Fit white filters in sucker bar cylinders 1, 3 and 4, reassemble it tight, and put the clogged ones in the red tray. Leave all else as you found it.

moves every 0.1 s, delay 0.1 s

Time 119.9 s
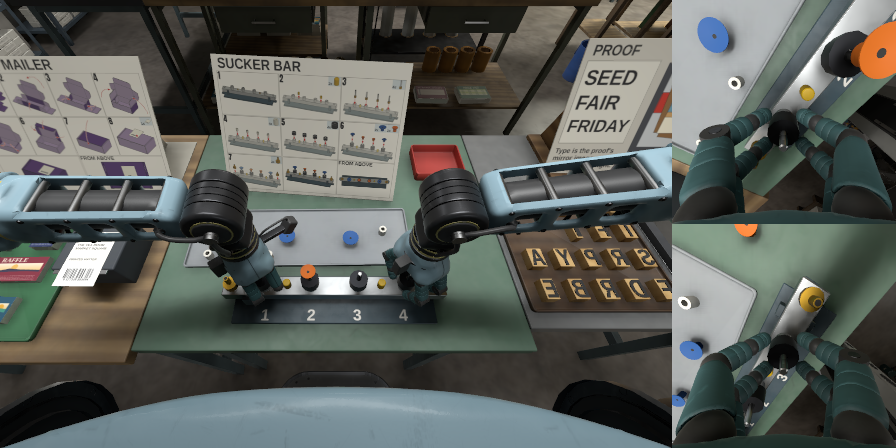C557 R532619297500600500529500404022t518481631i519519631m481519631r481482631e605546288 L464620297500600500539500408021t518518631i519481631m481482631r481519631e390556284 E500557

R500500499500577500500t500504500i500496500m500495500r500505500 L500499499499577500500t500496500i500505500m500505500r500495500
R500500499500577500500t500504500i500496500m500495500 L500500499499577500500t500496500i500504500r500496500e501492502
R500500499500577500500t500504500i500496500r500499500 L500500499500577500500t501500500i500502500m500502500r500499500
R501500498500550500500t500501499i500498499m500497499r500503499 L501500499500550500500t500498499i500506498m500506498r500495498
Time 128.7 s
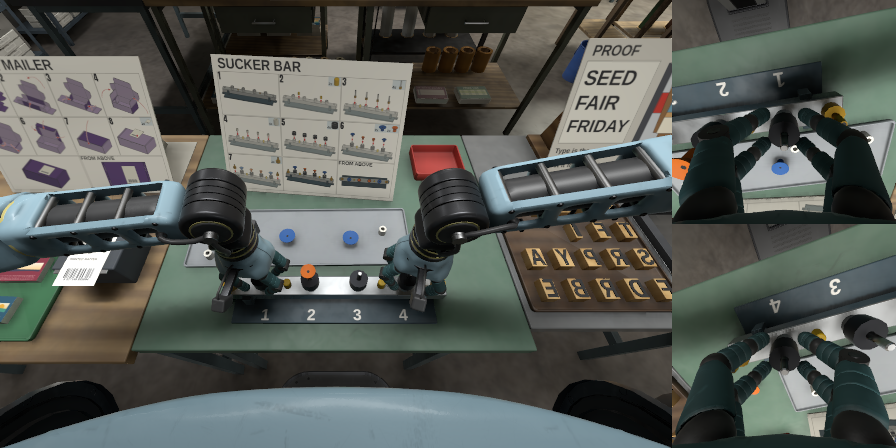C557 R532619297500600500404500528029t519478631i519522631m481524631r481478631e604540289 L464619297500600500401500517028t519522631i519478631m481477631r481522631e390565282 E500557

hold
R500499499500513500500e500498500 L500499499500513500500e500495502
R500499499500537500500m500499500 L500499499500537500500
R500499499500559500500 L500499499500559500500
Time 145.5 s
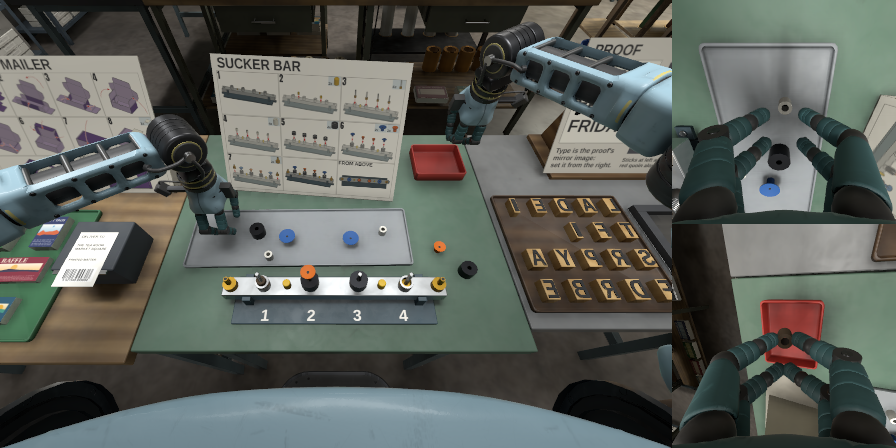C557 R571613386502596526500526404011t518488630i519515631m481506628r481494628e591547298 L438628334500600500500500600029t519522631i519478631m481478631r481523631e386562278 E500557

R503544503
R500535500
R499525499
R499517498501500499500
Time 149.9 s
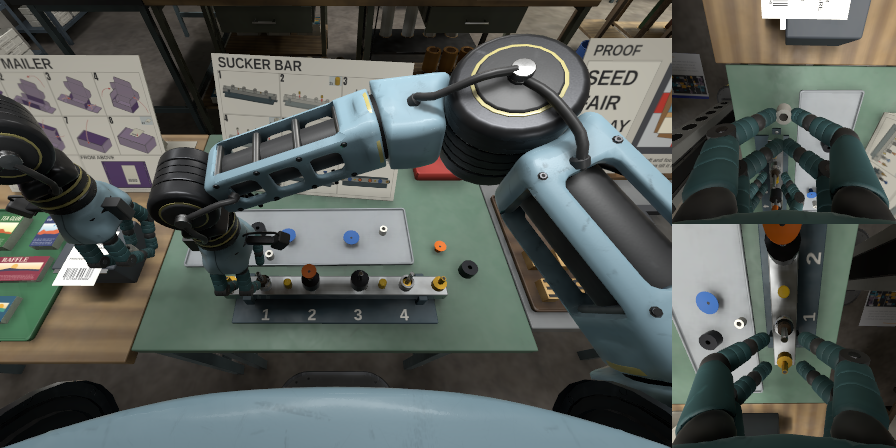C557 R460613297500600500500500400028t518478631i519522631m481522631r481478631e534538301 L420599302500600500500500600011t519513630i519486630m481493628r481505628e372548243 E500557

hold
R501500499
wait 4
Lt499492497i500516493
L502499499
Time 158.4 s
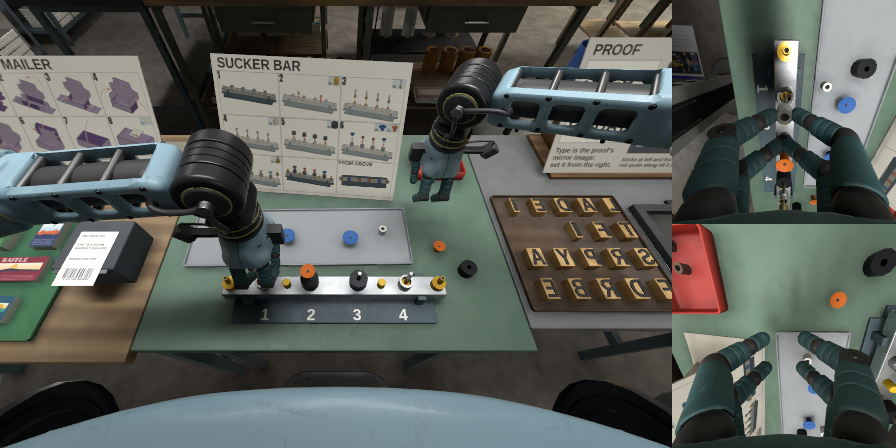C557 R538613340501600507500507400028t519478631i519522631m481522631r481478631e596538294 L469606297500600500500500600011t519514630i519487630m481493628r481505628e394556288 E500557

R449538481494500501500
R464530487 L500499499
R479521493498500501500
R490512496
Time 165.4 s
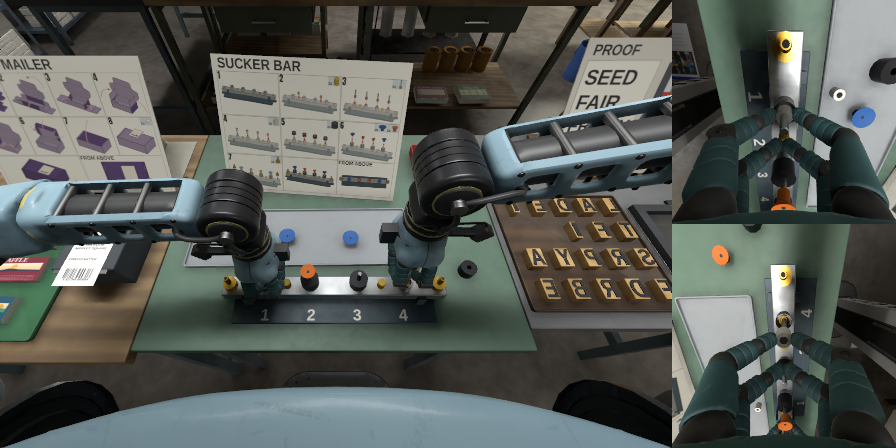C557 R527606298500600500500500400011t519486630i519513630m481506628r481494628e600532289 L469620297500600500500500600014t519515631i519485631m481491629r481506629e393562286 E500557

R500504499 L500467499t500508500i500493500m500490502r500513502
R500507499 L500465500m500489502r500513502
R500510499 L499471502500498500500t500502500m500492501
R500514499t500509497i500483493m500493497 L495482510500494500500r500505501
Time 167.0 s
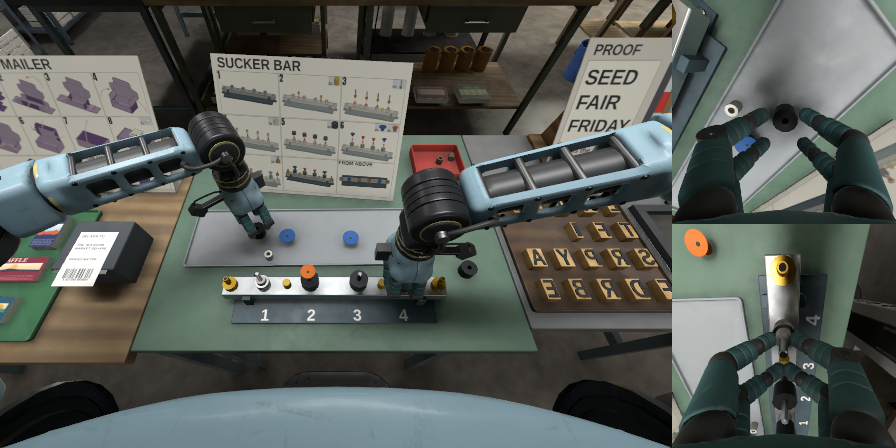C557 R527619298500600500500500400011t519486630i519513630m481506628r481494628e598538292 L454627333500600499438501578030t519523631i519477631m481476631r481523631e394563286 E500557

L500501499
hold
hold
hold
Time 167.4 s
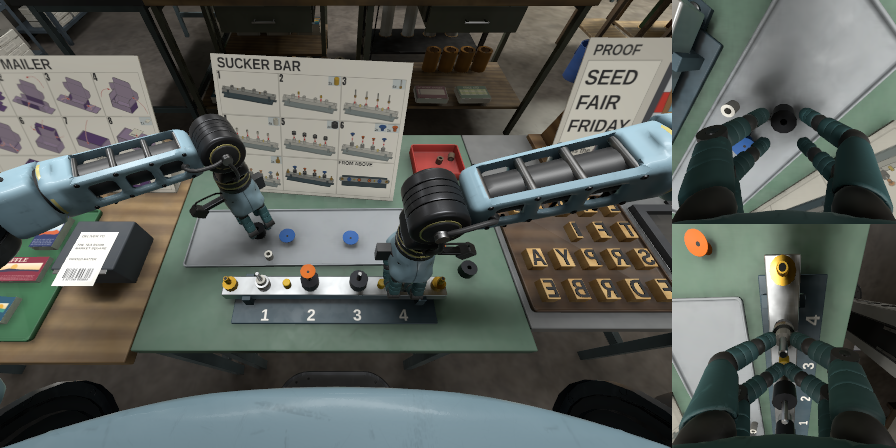C557 R527619298500600500500500400011t519486630i519513630m481506628r481494628e598538292 L454627333500600500437500578030t519523631i519477631m481476631r481523631e394563286 E500557

L500499499
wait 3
Rt500507498i500488495m500495498r500505498 L500503499
R501498499t500502499i500496498m500498499r500502499 L500507499
R501492499t500499500i500501500m500501500r500499500 L500513498
R500484499t500497500i500503500m500503500r500497500 L501516499t500495500i500505500m500505500r500495500
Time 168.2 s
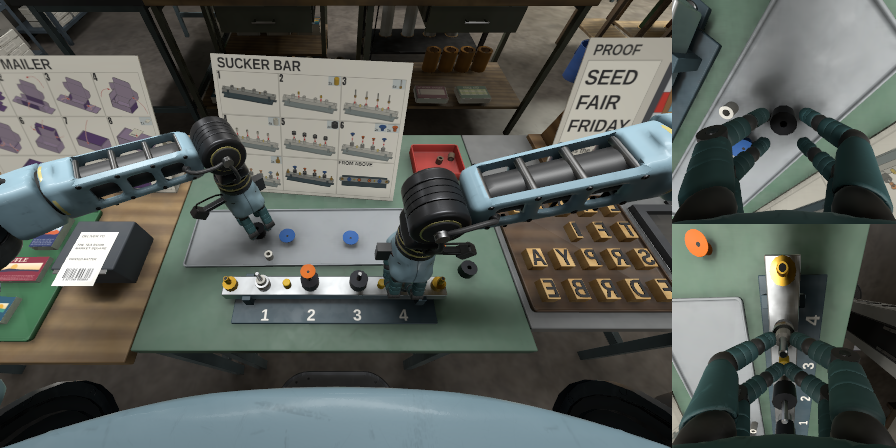C557 R527619298500600500500500400012t519485631i519513631m481506628r481493628e598538292 L454629333500600500437500578030t519523631i519477631m481476631r481523631e394563286 E500557

R500473499t500495500i500505500m500505500r500495500e503485494 L501514498t500498500i500501500m500501500r500498500
R500465499500499500500t500498500i500502500m500505501r500496501 L501510498t500496499i500507499m500507499r500493498
R503468500500494500500t500494500i500507500m500511502r500490502 L500505499t500496500i500504500m500504500r500495500
R507477501500485500500m500511502r500489502
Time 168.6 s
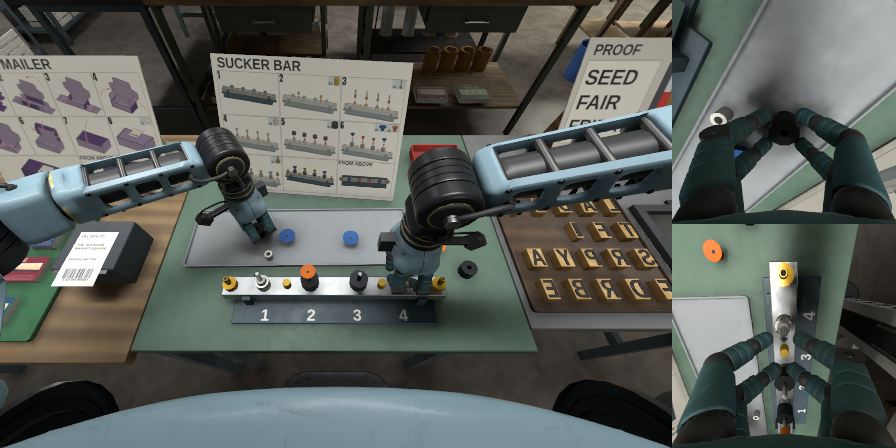C557 R527610298500600500501500400020t519481631i519517631m481511628r481489628e600534290 L454633333500600500437500578023t519520630i519481630m481480630r481519630e394565286 E500557

R518488504500467500500m500510502r500490502 Lt500497501i500503501m500503501r500497501
R529495508500449500500i500503500m500507501r500493501 Lt500496501i500503501m500503501r500496501
R542499511500436500500m500504501r500496501 Li500504500m500504500
R551500514500429500500e534512461 L501498499t500498499i500503499m500503499r500497499
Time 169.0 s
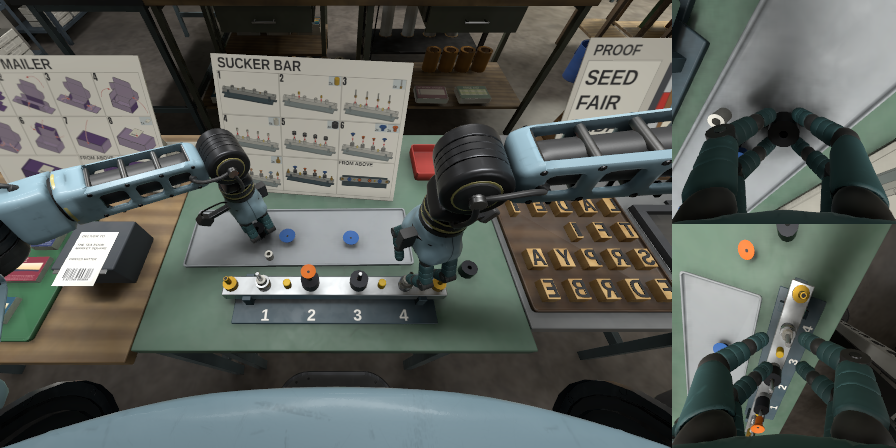C557 R533606300500600500541500409030t519477631i519523631m481522630r481479630e605534285 L454634333501600500437500578015t519515631i519484631m481484631r481515631e395566286 E500557

R556501515500427499500 L501494499t499495497i500509496m500508496r500491496
R557503516501426499500 L500486499t499493496i500512495m500512495r500488494
R556513516501426499500 L500473498t500493497i500512495m500512495r500488494
R554525515500427499500 L500460497500499500500t500494497i500511495r500488494
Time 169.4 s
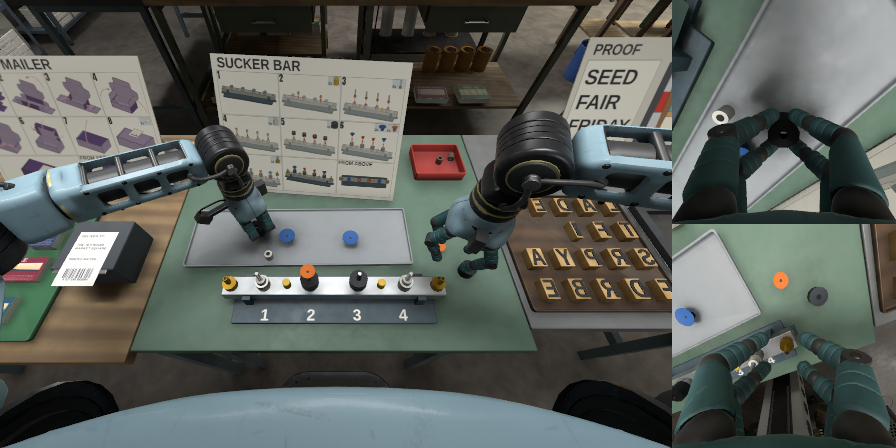C557 R551606305499600500595501470030t519477631i519523631m481523631r481477631e617538271 L454631333500600500437500578008t519512630i519488630m481487630r481512630e394565286 E500557

R546537512500432499500 L502449490500495500500t500494497i500511495m500511495r500488495
R536544509501441499500 L505443481500490500500
R523543505501458499500 L509446467499483500500
R512537502501476499500e499506503 L512455454499477500500
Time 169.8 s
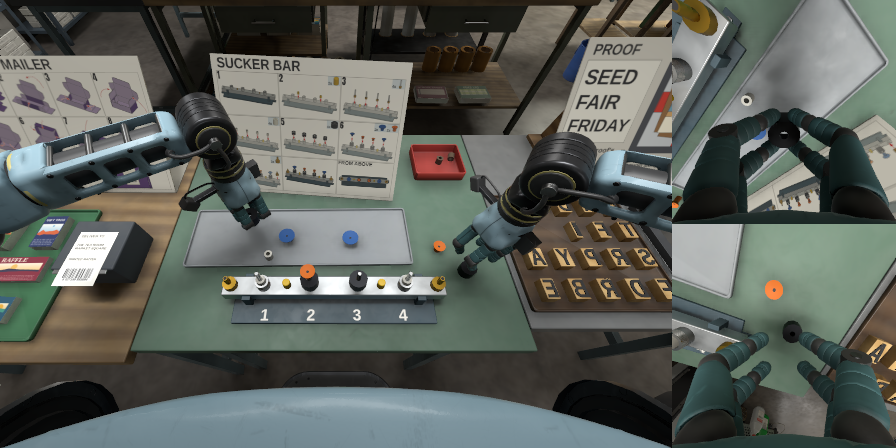C557 R566618310499600499590501544031t519477631i519523631m481523631r481477631e622546261 L455614329501600501432500573007t519511629i519489629m481488629r481511629e392560285 E500557

R505527500e498503506 L515470444499470500500
R501518499e498500505 L516483440499466500500
L516494441499467500500
L514500446498471500500
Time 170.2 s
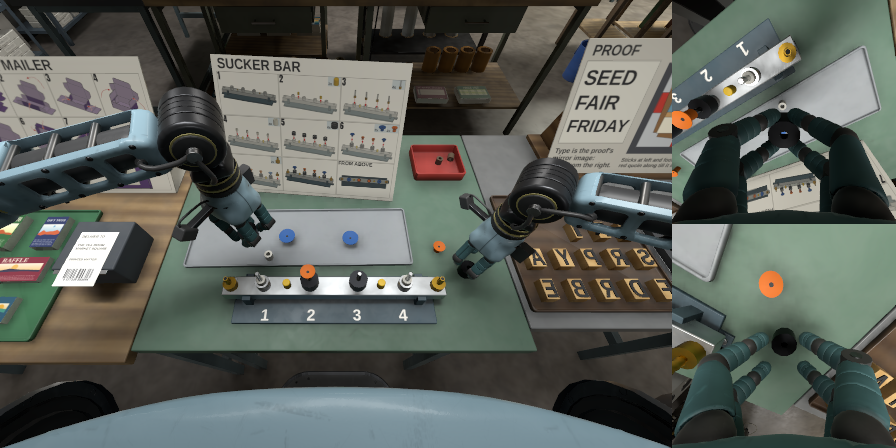C557 R568628310500600499583500556031t519477631i519523631m481523631r481477631e622547262 L460605312500600502412500547007t519511629i519489629m481488629r481511629e389556283 E500557

L511504457498478500500
L508506470499485500500
L504505483499492500500
hold
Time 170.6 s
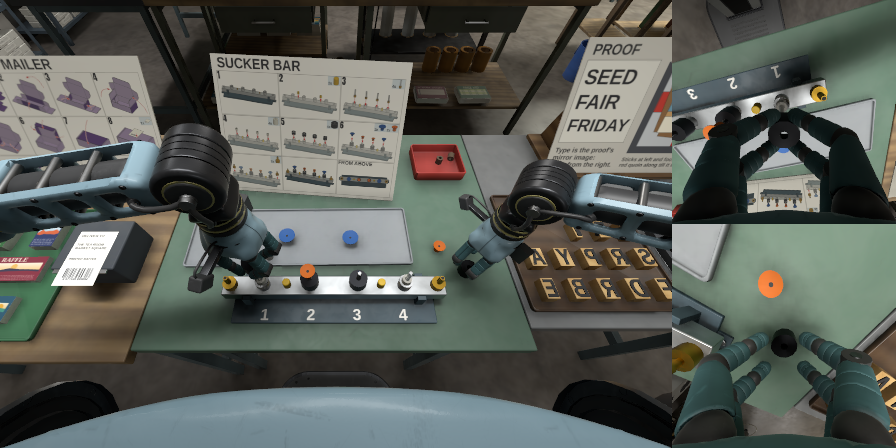C557 R568628310500600500583500556031t519477631i519523631m481523631r481477631e622547263 L464606298500600501403499523007t519511629i519489629m481488629r481511629e389558283 E500557

hold
L500500498
hold
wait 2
R500504499
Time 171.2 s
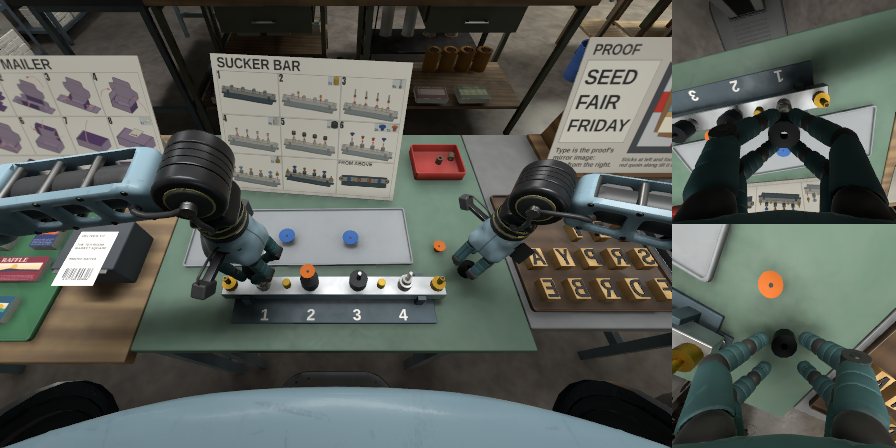C557 R568628310500600500583500556031t519477631i519523631m481523631r481477631e622547263 L464606297500600500402500522007t519511629i519489629m481488629r481511629e390558283 E500557

R500508499
R500513499e499507504
R500515499t500505500i500495500m500494500r500505500 Le499496500
R500514499t500502500i500499500m500498500r500502500
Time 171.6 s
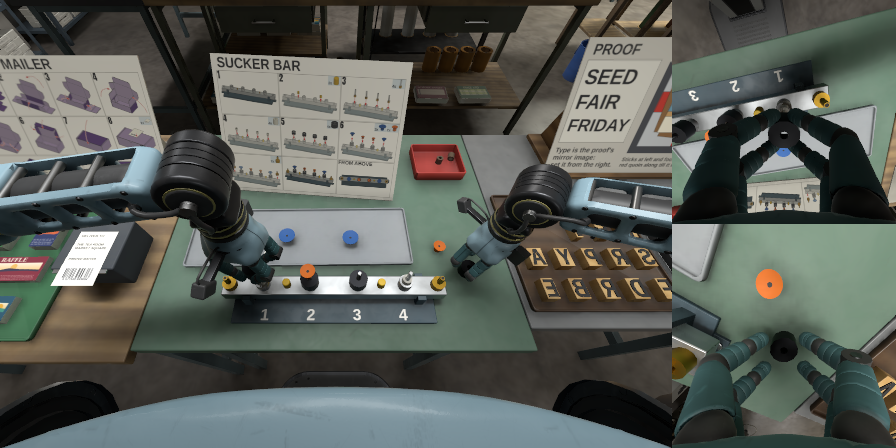C557 R568631310500600500583500556030t519477631i519523631m481523631r481477631e622548263 L464606297500600500402500522007t519511629i519489629m481488629r481511629e390558283 E500557

R500510499t500504499i500493498m500493498r500507498
R499506499t500504500i500496500m500495500r500504500
hold
Rt500503501i500498501r500503501
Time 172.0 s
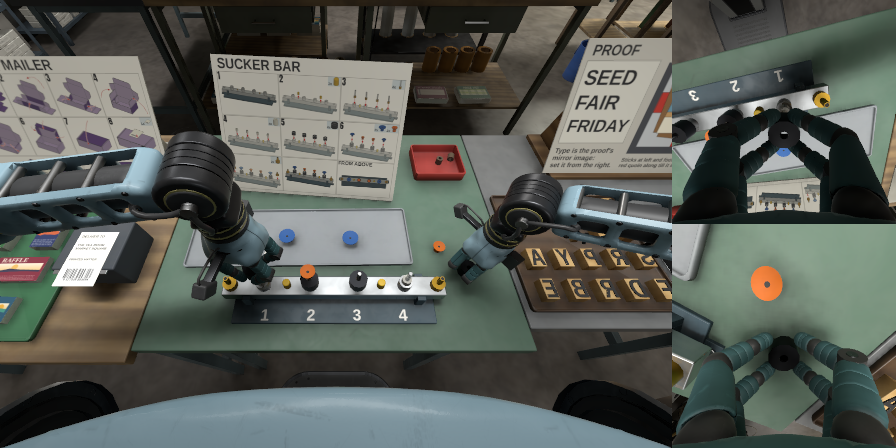C557 R568635310500600500583500556020t519482630i519518630m481517630r481483630e621549264 L464607297500600500402500522007t519511629i519489629m481488629r481511629e389558283 E500557

Rt500504501i500497501m500497501r500503501
Rt500504500i500496500m500497500r500504500
R500498499t500502499i500496499m500496499r500504499
R500494499t500505497i500491496m500489495r500509496
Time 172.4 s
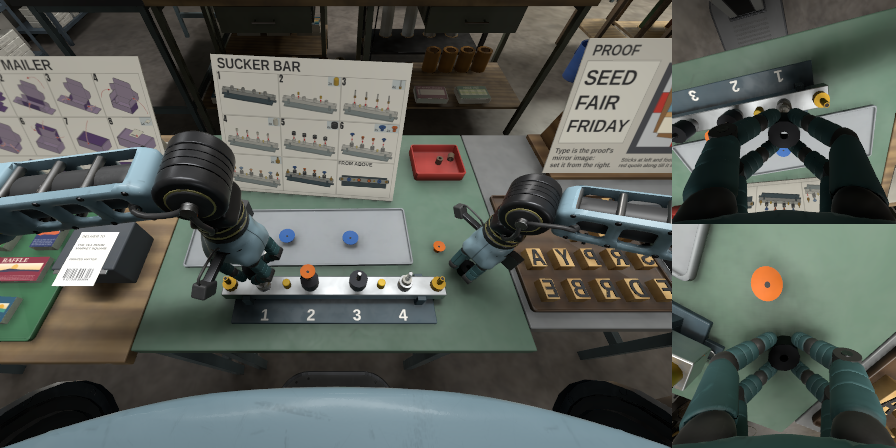C557 R568635310500600500583500556013t519486631i519515631m481515631r481486631e621549265 L464607297500600500402500522007t519511629i519489629m481488629r481511629e390558283 E500557

R500487499500499500500t500508496i500487494m500484493r500513494
R499474498500498500500r500513494
R497460498500495500500i500489495m500488495
R493448497500484500500t499507497
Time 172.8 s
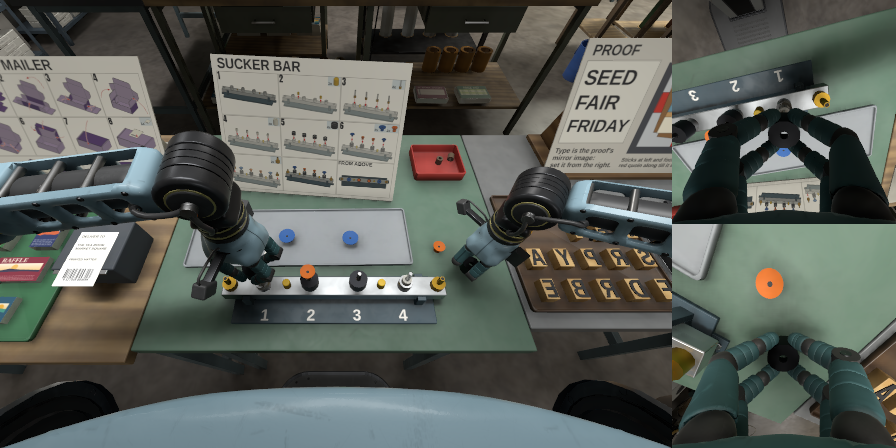C557 R568628310500600500582500558008t519487630i519512629m481510629r481488630e622548262 L464607297500600500402500522007t519511629i519489629m481488629r481511629e389557283 E500557

R487443495500472500500
R479446492500457500500
R471453490500447500500
R464467488499441500500
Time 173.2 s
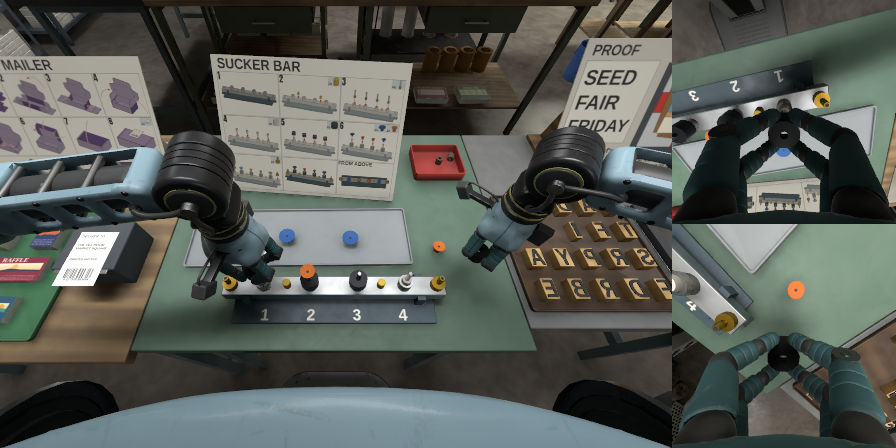C557 R563612309500600501558499581008t519488629i519512629m481510629r481488630e623546260 L464607297500600500402500522007t519511629i519489629m481488629r481511629e389558284 E500557

R459480486499439499500
R456490484499438499500e483487534
R455496483499438500500e480486535
R455498483499438501500e475487536
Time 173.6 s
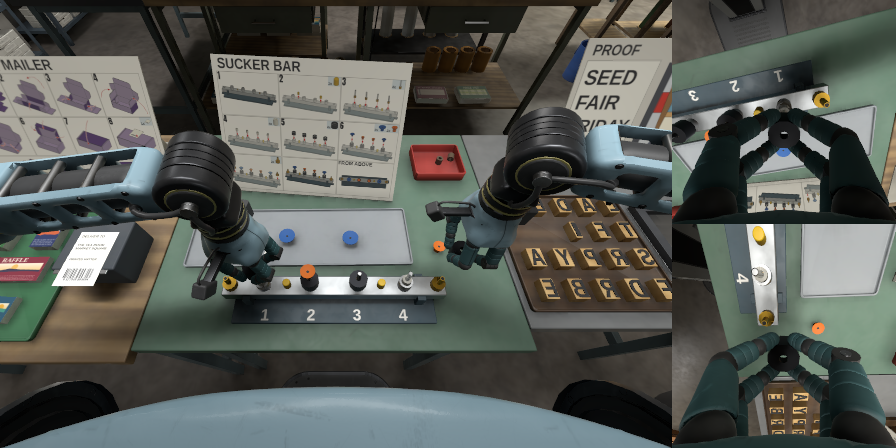C557 R548605304501600500483500598008t519488629i519512629m481510629r481488630e617540272 L464607297500600500402500522007t519511629i519489629m481488629r481511629e390557283 E500557

R457499484499439501500e474489535
R462500486500440501500e474492531
R468502488500443501500
R477504491500453501500
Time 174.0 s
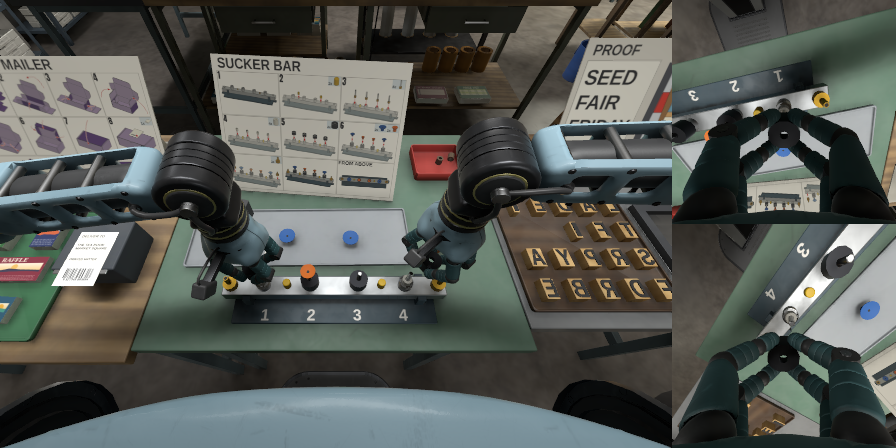C557 R537605299501600500429500570008t519488629i519512629m481510629r481488630e611537280 L464606297500600500402500522007t519511629i519489629m481488629r481511629e390557283 E500557

R485506493500466501500
R492504496500481501500
hold
hold
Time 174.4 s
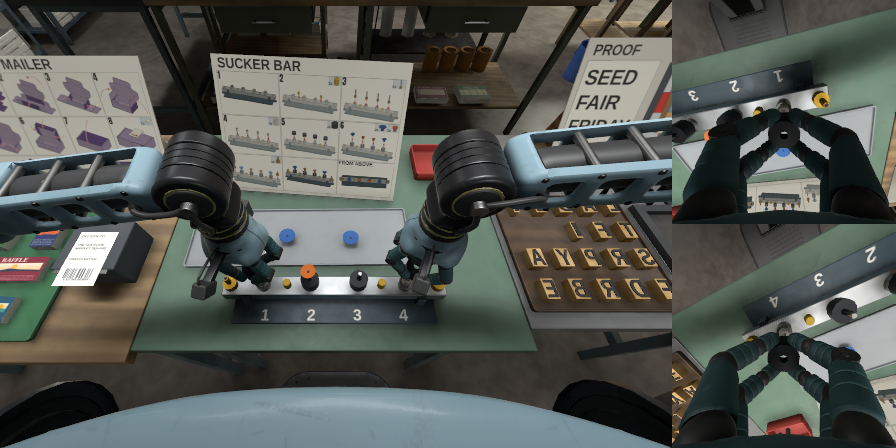C557 R532606298500600500408500538008t519488629i519512629m481510629r481488630e606537286 L464606297500600500402500522007t519511629i519489629m481488629r481511629e390557283 E500557

R500500499
R500500499500500500500
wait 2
R500501499500495500500 L500501499500496500500
R500502499500490500500 L501502499500493500500
R500505499500491500500 L501505499
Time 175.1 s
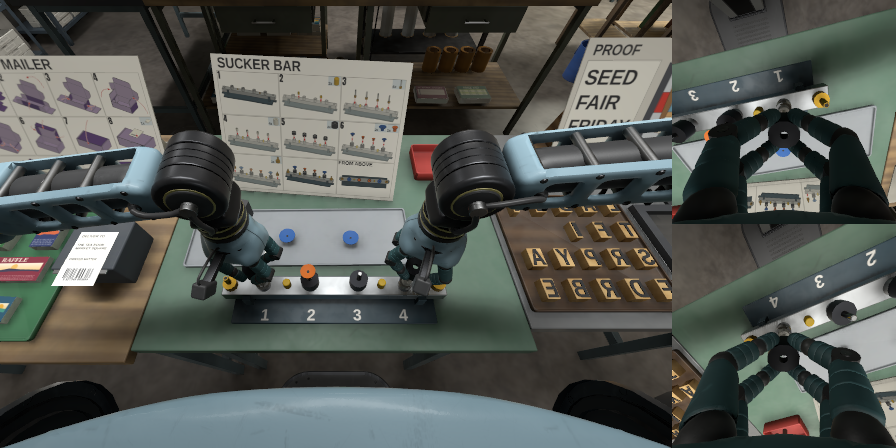C557 R531606298500600500407500537008t519488629i519512629m481510629r481488630e606537286 L464607297500600500402500521007t519511629i519489629m481488629r481511629e390557283 E500557

R500507499 L501507499
R501510499500498500500 L500511498
R501513498 L500513498
R500515498 L500514499
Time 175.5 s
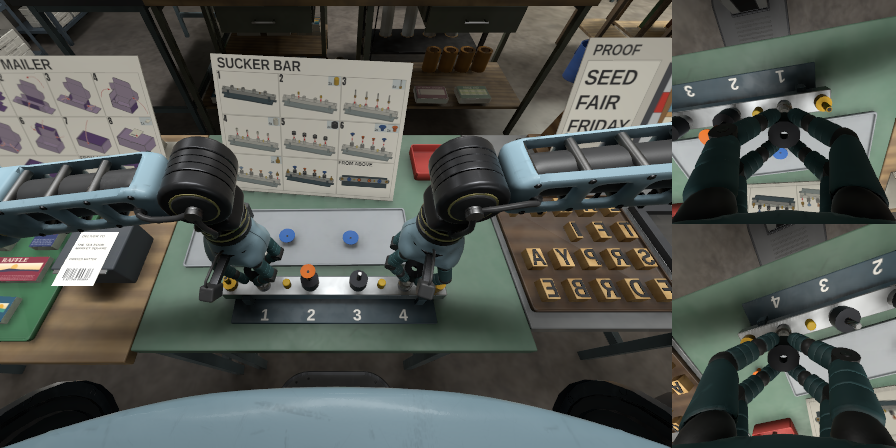C557 R532609298500600500404500529008t519488629i519512629m481510629r481488630e606539286 L465610297500600500401500516007t519511629i519489629m481488629r481511629e390559283 E500557

R500516498 L500515499
R500517499 L500517499
R500519499 L500519499
R500517499 L500516499
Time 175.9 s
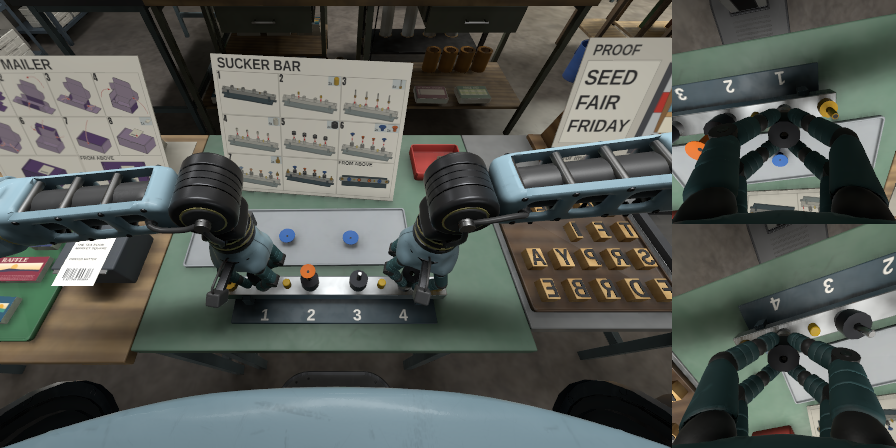C557 R531614298500600500404500529007t519488629i519511629m481510629r481489629e605541287 L465615297500600500401500516007t519511629i519489629m481488629r481511629e390562283 E500557

R501517499500504500500 L500512499500504500500
R501514499500525500500e496505503 L500506500500524500500
R501511499499548500500e499503502 L501503500500548500500
R501510498499566500500 L501502500500566500500
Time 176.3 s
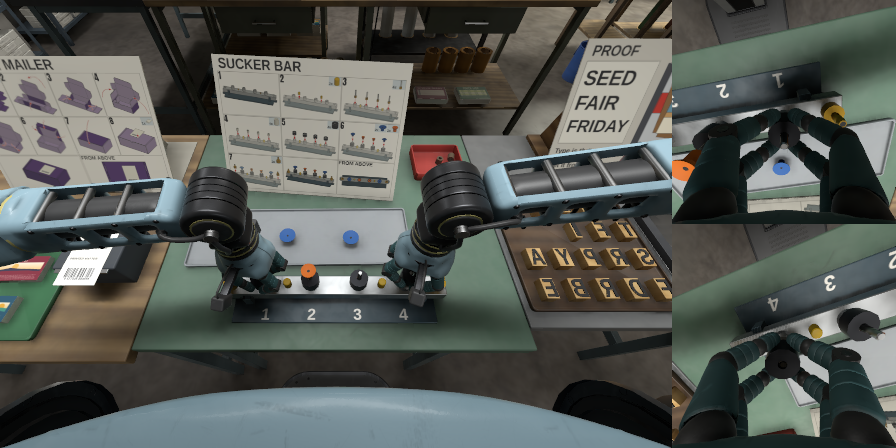C557 R532617298500600501407500536006t519489629i519510628m481509628r481489628e605542288 L465619298500600500403500523006t519511629i519489629m481489629r481511629e390563283 E500557

R501505499500574500500 L501501500500574500500
R500499498501576500500t500504499i500494498m500493497r500508497 L500499498500577500500
R500499498501576500500e501503499 L500500498500577500500e500492502
R500499499500576501500i500494498m500492497 L500500498500577500500
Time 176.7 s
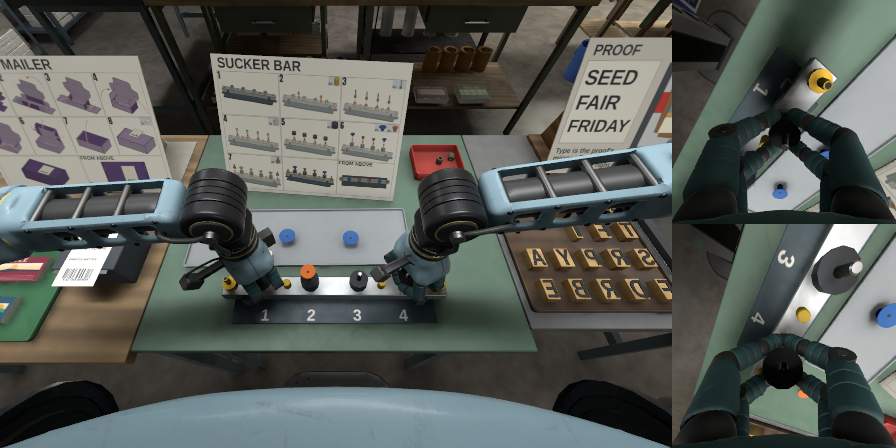C557 R532619297500600500461500592000t518492628i519506627m481505627r481493627e605544288 L465619297500600500449500586005t520511628i519489629m481489629r481512630e390561282 E500557

R500499499500576501500r500508497 L500500499500577500500
R500499499500577500500t500503500i500495499m500493498r500507498 L500499499500577500500
R500500498500577500500t500502500i500497499m500495498r500506498e501502500 L501500499500576500500
R500500499500577500500t500501501i500498500m500496499r500505499 L501500499500576500500
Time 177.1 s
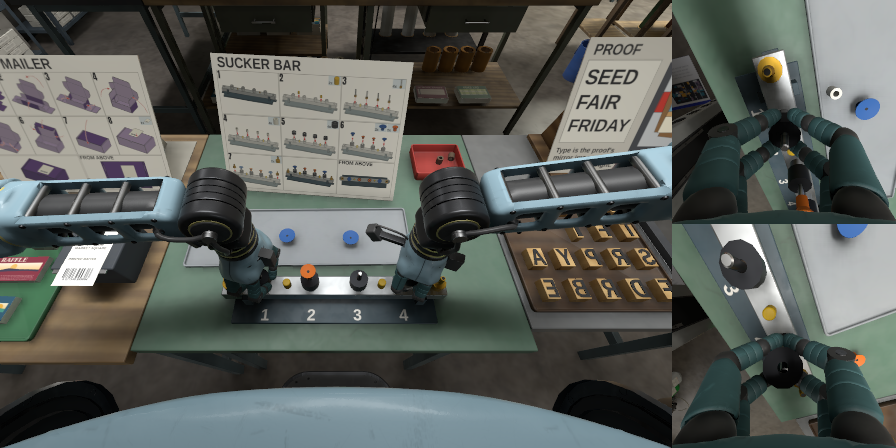C557 R532619297500600500556500583000t519493628i519506628m481505628r481493628e605546288 L464619297500600500546500589005t520511628i519489629m481489629r481512630e390558283 E500557

R500500499501576500500i500499500m500498499r500503499 L501500498500577500500
R501500499501576500500t500500501i500501501m500499500r500501500 L501500498500577500500e500493502
R501500499500576500500t500499500i500502501m500500501r500500501 L501500498500577500500
R501500499500577500500t500498500i500502501m500501501r500499501e500503500 L501499498500577500500
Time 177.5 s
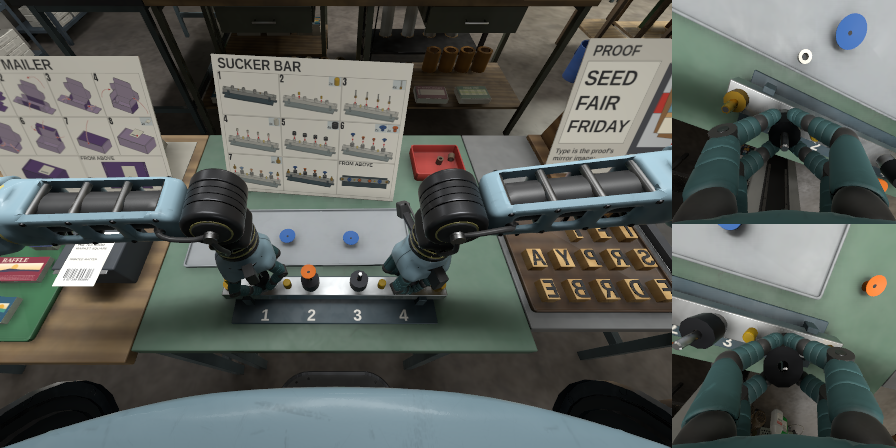C557 R532619297500600500600500508000t519492630i519507629m481506629r481493629e606548287 L465619297500600500598500521005t520511628i519489629m481489629r481512630e390557283 E500557

R500500499500577500500t500499501 L501500498500577500500
R500500498500577500500t500497501i500503501m500504500r500497500 L501500498500577500500
R500500498500576500500m500504501 L501500498500576500500
R501500498500576500500e500504500 L501500498499576500500
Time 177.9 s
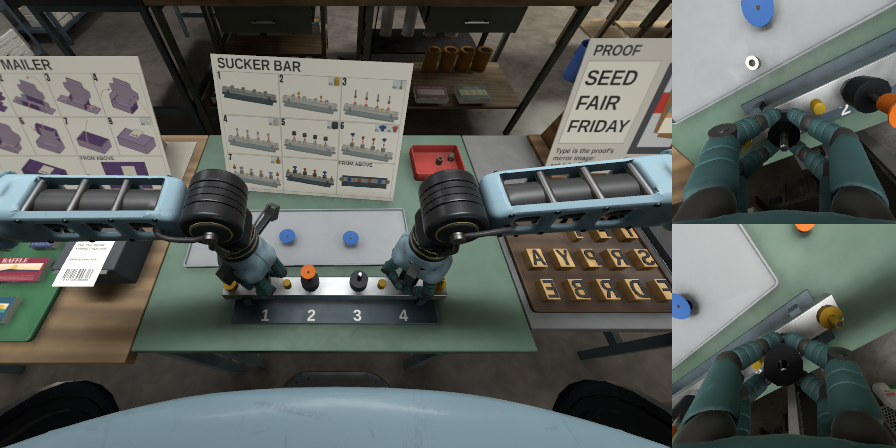C557 R531619297500600500576500435003t519490630i519509629m481508630r481491630e606549287 L465620297500600500584500445005t520510628i519489629m481489629r481511630e390555284 E500557

R501500499500577500500t500498500i500503501m500504501r500497501 L501500498499576501500
R500500499500577500500i500503501 L501500498500577500500e501493502
R500500499500577500500 L501500498500577500500
R500500499500577500500m500501500e501503500 L501499498500577500500
